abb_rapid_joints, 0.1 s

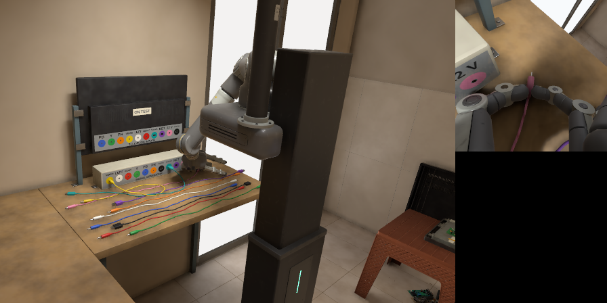R joints 41 90 34 96 56 -78 66, 625 -223 12, 43 -57 -70, -70 -70 14, 3, tips 0 -16 159, 30 126 155, 0 11 161, -30 126 155. Torso joints 983. Base. Camera -623 775 675, 69 -65 -33, -66 -74 8
MoveAbsJ [40.9,90.4,34.1,96.4,56.4,-77.9,66.0], vmax, fine, tool0;
g_MoveTo 3.4;
Set_thumb [0.0,-16.2,158.6];
Set_index [30.3,126.2,155.4];
Set_middle [0.0,10.5,160.8];
Set_ring [-30.3,126.4,155.3];
Set_torso [982.6];
Set_base [0.0,0.0,0.0];

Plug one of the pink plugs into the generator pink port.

MoveAbsJ [42.6,87.9,33.0,100.9,51.1,-75.9,65.7], vmax, fine, tool0;
g_MoveTo 0.0;
Set_thumb [0.0,5.6,143.4];
Set_index [30.3,126.0,155.5];
Set_middle [0.0,-22.7,133.7];
Set_ring [-30.3,126.7,155.1];
Set_base [0.2,0.0,0.0];
